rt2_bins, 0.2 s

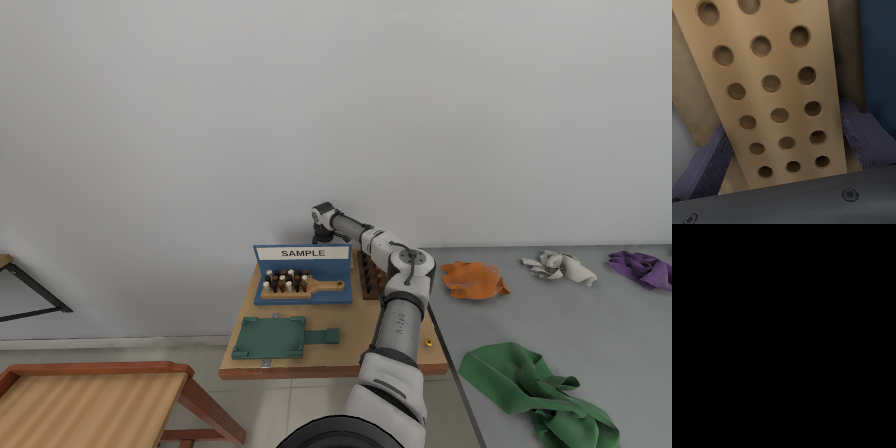R 865 69 14, 0 0 -100, -100 -5 0, 83. Base. Camera 257 4 653, 80 3 -60, 4 -100 0

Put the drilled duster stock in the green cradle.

0 128 128 128 128 128 128 151 128 128 128
